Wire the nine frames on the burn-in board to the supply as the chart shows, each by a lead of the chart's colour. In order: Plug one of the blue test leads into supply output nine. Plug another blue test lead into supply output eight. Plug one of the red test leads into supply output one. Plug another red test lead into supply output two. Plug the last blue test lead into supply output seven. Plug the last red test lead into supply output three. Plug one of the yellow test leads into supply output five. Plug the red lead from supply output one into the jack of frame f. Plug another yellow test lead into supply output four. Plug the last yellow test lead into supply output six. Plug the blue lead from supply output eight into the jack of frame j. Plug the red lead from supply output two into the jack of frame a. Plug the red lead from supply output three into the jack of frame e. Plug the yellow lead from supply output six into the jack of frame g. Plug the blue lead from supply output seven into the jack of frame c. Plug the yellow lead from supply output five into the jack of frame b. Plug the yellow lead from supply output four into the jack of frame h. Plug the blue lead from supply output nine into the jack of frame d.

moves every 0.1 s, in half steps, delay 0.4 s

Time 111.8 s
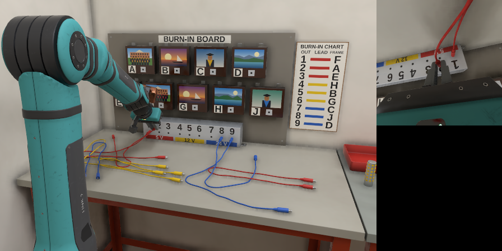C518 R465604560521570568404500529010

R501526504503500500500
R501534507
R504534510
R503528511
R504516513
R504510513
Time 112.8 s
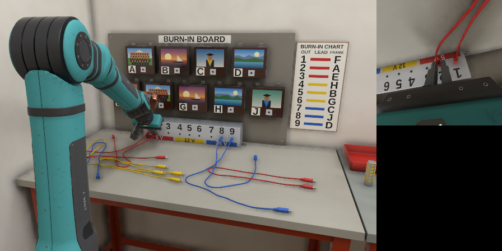C518 R465611562521570569404500529010

R505496520
R507496521
R505496520
R505496517
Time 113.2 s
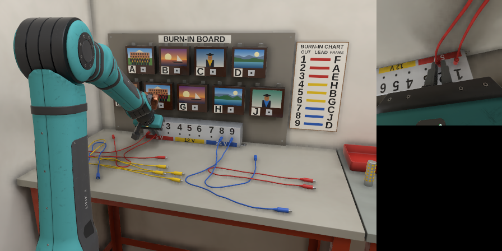C518 R466612564521570569404500530010

hold
hold
hold
R501498504
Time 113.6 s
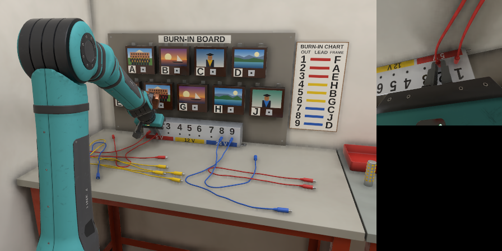C518 R467611566521570568404500530010

R499498496
hold
hold
R499496496
hold
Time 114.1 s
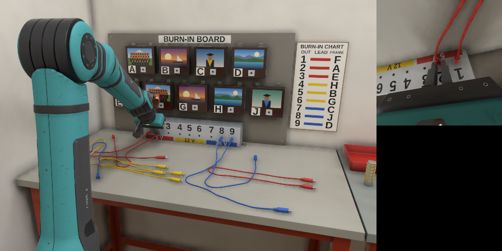C518 R467611566521571567404500530010

hold
hold
R499496496500500500514
hold
hold
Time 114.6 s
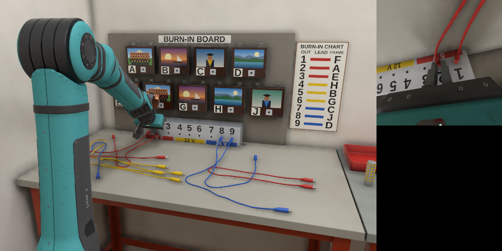C518 R467612566521570569404500530010

hold
R500496497
R497486491
R495470480500502500500
R489444460500512500500
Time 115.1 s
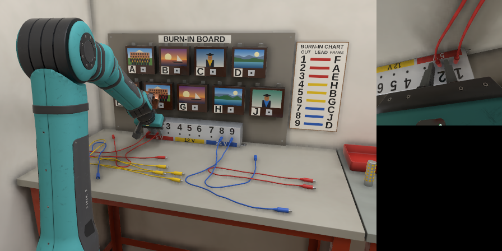C518 R467611566521570569404500530024

R484422443500524500500
R480414430499540501500
R478418426499554501500
R478428423499564501500
R477436419499568501500
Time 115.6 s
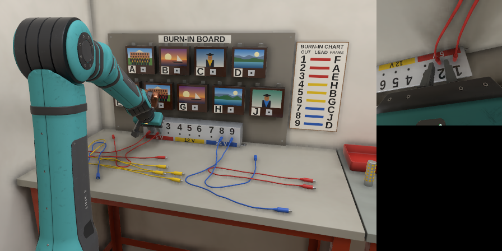C518 R466608564522570568405500531024

R474444413499570501500
R471450411499570501500
R467460406497570500500
R464468406496568501500
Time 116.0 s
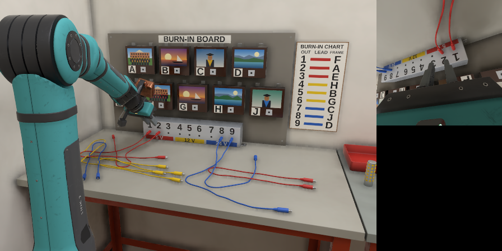C518 R462596553537571560415499553024

R461478403497568503500
R460486402497568503500
R459494401497570503500
R456498401497570503500
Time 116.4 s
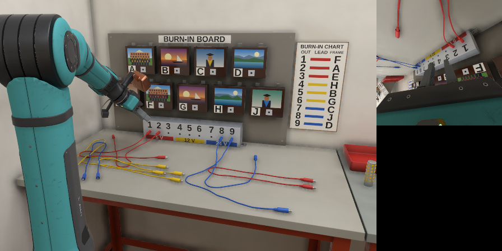C518 R458588540556571542441499580024

R454502402497570503500
R452504402497570503500
R449506402499570504500
R446506405499570504503
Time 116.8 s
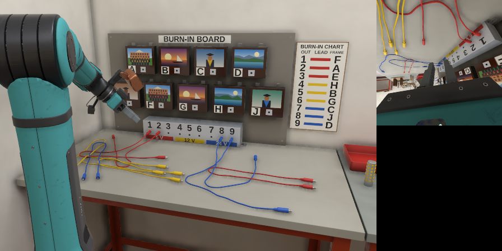C518 R452585525566573519473499596024

R443510407500570506500
R440516410499568507500
R440528416500568508500
R443540419500568508500
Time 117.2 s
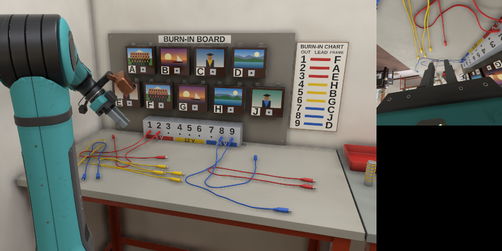C518 R444586510567574494511498599024

R450558423501568507500
R455570429501564507500
R467576443500550503500
R475574457496534499500
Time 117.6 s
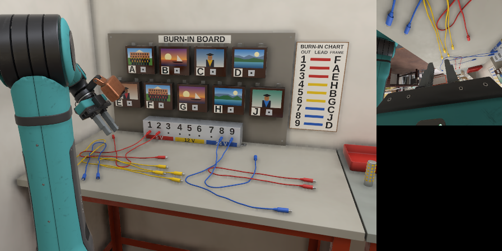C518 R435588496559576471546498589027

R485562476494518497500
R492546486
R496528493
hold
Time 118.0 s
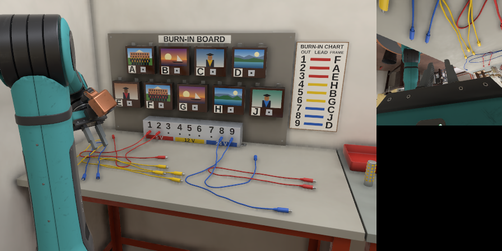C518 R428597485544578455573499568027

R500504497499500501500
hold
hold
hold
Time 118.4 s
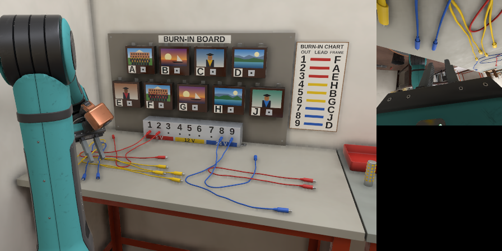C518 R426606482541576450578499562027

R501508499
R500522497
R500542497
R499558496
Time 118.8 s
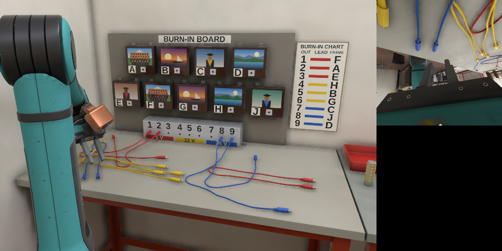C518 R426607482541576449578500562027

R500558497499500499500
R500548497
R500532497
R500518497
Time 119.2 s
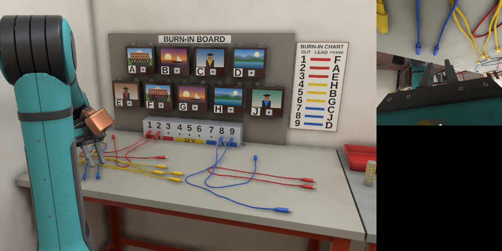C518 R426611482541576449578500562027

hold
hold
R501500499501500501473
hold
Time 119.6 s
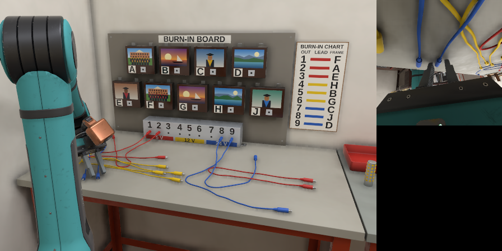C518 R426619482541575448578500562027

hold
hold
hold
hold
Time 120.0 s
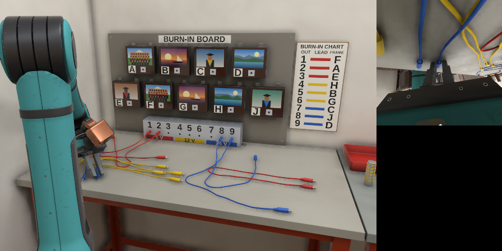C518 R425619482541575448578500562011

R504484499
R511466500500498500500
R528434509500490500500
R548410517500478500500
R566402525501460501500
R582404529503446503500
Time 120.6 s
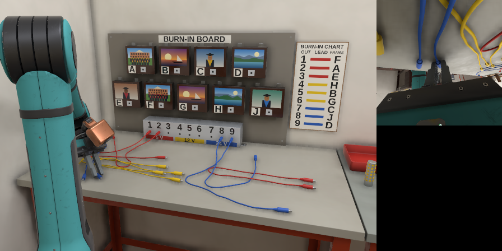C518 R426619482541575449578500562010

R590416532504438504500
R596428535506434506500
R601440538507432507500
R606450539506432509500
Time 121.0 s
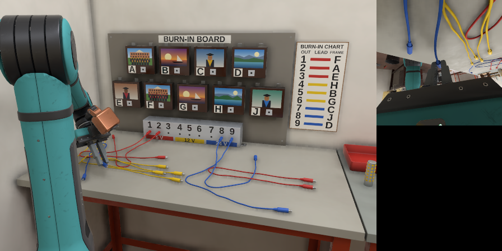C518 R431608485545576453572501569010

R610460541506432509500
R611468542506432509500
R611474545504432507500
R611478548503430506500
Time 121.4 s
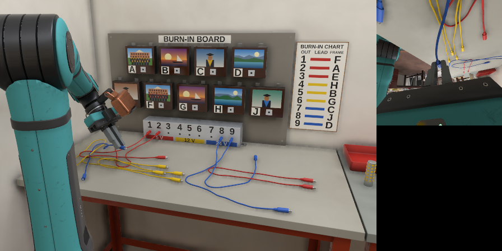C518 R446596490555579471545501589010

R611480551503430503500
R610482552503430500500
R608484553503430497500
R607484555503432494500
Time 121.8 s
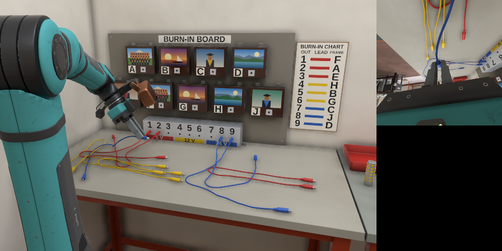C518 R463591497557582493510501599010

R604488558506432492500
R601492560507432490500
R598500563509432489500
R594506567510432490500
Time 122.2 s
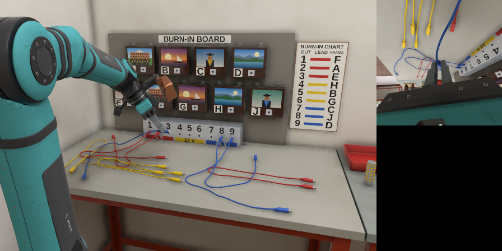C518 R480588505554583515473500596010

R587514569510436490500
R578520569510440493500
R567526566510444493500
R557532564509448494500
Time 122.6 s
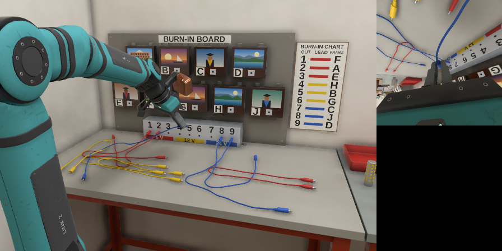C518 R496587514548581535440500580010

R550540566507452496500
R545548568506458497500
R539552565504468499500
R530550560503478500500
